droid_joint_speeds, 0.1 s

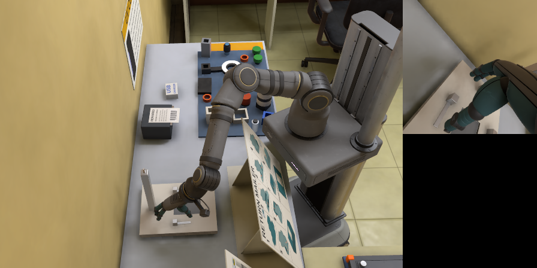R joints 24 65 57 86 79 -58 -87, 611 82 73, 0 -1 -100, 91 -41 0, 81, tips 12 -10 103, 18 89 104, 3 89 106. Torso joints 573. Base. Camera 792 702 1225, -27 -59 -76, -89 45 -3

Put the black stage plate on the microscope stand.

[0.09, -0.26, 0.21, -0.05, 0.33, -0.17, -0.30, 0.08, 0.000, 0.000, 0.000, 0.000, 0.000, 0.000, 0.000, 0.000, 0.000, 0.000, 0.000, 0.000, 0.00]
